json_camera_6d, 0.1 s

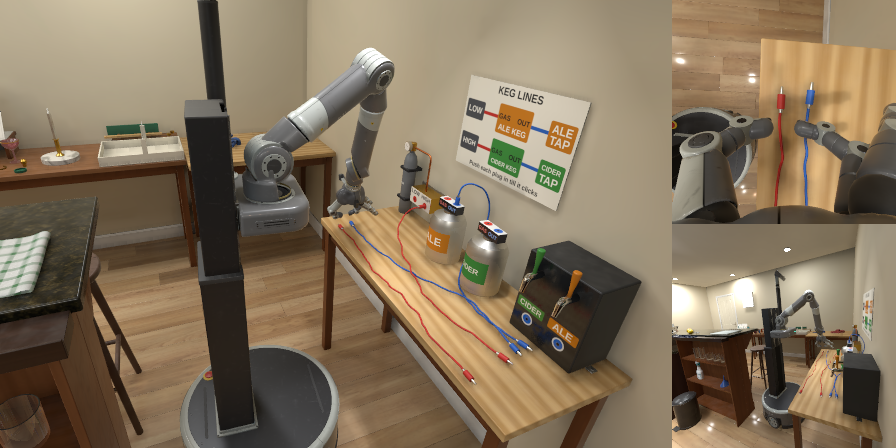R 38 -37 1719, -15 61 78, 92 -20 33, 25, tips 0 -25 158, 30 125 157, 0 23 160, -30 125 157. Base. Camera 1610, 4 -88 -47
{"arm": {"position": [0.038, -0.037, 1.719], "rotation": [-0.357, -0.769, 0.530, 0.923, -0.202, 0.329], "gripper": 0.025, "thumb": [0.000, -0.025, 0.158], "index": [0.030, 0.125, 0.157], "middle": [0.000, 0.023, 0.160], "ring": [-0.030, 0.125, 0.157]}, "base": [0.000, 0.000, 0.000]}

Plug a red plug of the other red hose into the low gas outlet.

{"arm": {"position": [0.037, -0.030, 1.722], "rotation": [-0.359, -0.769, 0.529, 0.921, -0.202, 0.332], "gripper": 0.026, "thumb": [0.000, -0.025, 0.158], "index": [0.030, 0.124, 0.157], "middle": [0.000, 0.023, 0.160], "ring": [-0.030, 0.125, 0.157]}, "base": [0.000, 0.000, 0.000]}
